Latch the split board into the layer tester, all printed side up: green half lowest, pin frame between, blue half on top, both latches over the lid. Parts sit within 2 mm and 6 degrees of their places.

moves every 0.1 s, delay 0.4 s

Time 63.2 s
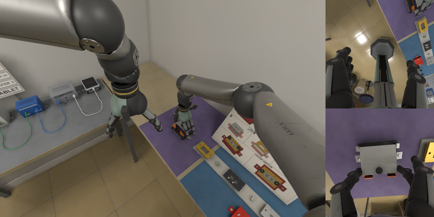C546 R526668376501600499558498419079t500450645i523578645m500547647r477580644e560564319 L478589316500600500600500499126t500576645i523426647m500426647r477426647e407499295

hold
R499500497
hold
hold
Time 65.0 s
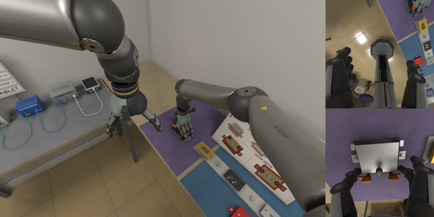C546 R525672375501600499559498419091t500444646i523577645m500552647r477578645e558567318 L478589317500600500600500499126t500576645i523426647m500426647r477426647e408499295

Rt500499499i500509493r500511492
Rt500501500i500506495r500507494
R501494498t500499500i500504496m500499500
R501484498t500502500
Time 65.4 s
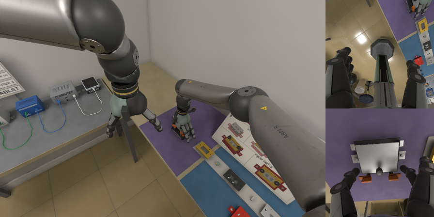C546 R525672375501600499558498419100t500440645i523596635m500557647r477595635e558567318 L478589317500600500600500499126t500576645i523426647m500426647r477426647e408499295

R500479498500502500500t500505500m500496500
R501483497500506500500t500507501i500502498m500491501r500503497
R501490496500510500500t500501500i500504496m500500499r500505496
R501495496500513500500t500502500m500499500
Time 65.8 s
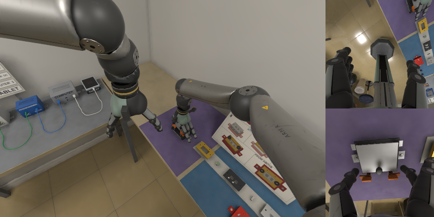C546 R525669375501600499559499419100t500439645i523599632m500557647r477599633e560565319 L478589317500600500600500499126t500576645i523426647m500426647r477426647e408499295

R501499495500514500500t500504499m500497499
R500500495500514500500t500503500
R500499495500514500500t500505500m500495500
R501498495500514500500m500494500
